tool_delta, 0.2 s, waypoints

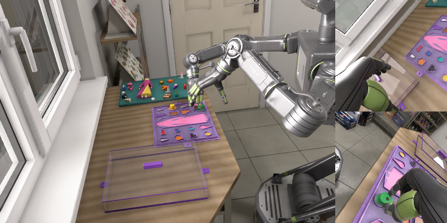R 82 723 1314, 0 100 0, 8 0 -100, 5, tips 15 32 124, 16 59 126, 7 45 62, -10 43 56, -22 42 50. L 94 521 970, 0 100 0, 98 0 -21, 96, tips 15 12 123, 21 -106 124, 4 -106 125, -13 -107 122, -28 -104 102. Base. Camera 762, -5 49 87, 99 11 0

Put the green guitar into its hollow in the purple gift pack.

R500499503500500502495t501511497i502489496m500499500r500499500l500500500 L500500500500500500500
